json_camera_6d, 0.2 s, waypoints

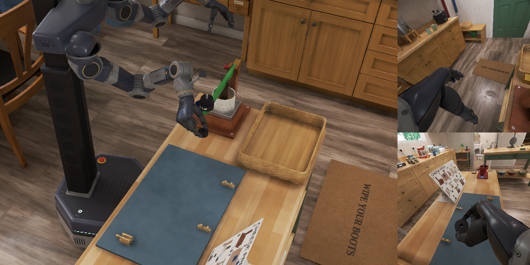R 12 -6 1781, 56 76 32, -44 60 -67, 19, tips 15 23 124, 14 69 125, 6 45 63, -10 43 56, -22 42 51. L 101 -483 2248, 10 90 42, -90 26 -35, 96, tips 15 12 123, 21 -106 124, 4 -106 125, -13 -107 122, -28 -104 102. Base. Camera 1450, 3 -74 -68
{"right": {"position": [0.012, -0.006, 1.781], "rotation": [0.700, -0.238, -0.673, -0.437, 0.603, -0.667], "gripper": 0.019, "thumb": [0.015, 0.023, 0.124], "index": [0.014, 0.069, 0.125], "middle": [0.006, 0.045, 0.063], "ring": [-0.010, 0.043, 0.056], "little": [-0.022, 0.042, 0.051]}, "left": {"position": [0.101, -0.483, 2.248], "rotation": [0.423, 0.345, -0.838, -0.900, 0.264, -0.345], "gripper": 0.096, "thumb": [0.015, 0.012, 0.123], "index": [0.021, -0.106, 0.124], "middle": [0.004, -0.106, 0.125], "ring": [-0.013, -0.107, 0.122], "little": [-0.028, -0.104, 0.102]}, "base": [0.000, 0.000, 0.000]}

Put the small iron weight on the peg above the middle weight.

{"right": {"position": [0.020, -0.056, 1.788], "rotation": [0.732, -0.288, -0.618, -0.333, 0.640, -0.693], "gripper": 0.004, "thumb": [0.017, 0.042, 0.120], "index": [0.018, 0.050, 0.119], "middle": [0.006, 0.044, 0.063], "ring": [-0.010, 0.043, 0.056], "little": [-0.021, 0.041, 0.051]}, "left": {"position": [0.101, -0.484, 2.248], "rotation": [0.423, 0.346, -0.838, -0.901, 0.265, -0.345], "gripper": 0.096, "thumb": [0.015, 0.012, 0.123], "index": [0.021, -0.106, 0.124], "middle": [0.004, -0.106, 0.125], "ring": [-0.013, -0.107, 0.122], "little": [-0.028, -0.104, 0.102]}, "base": [0.000, 0.000, 0.000]}
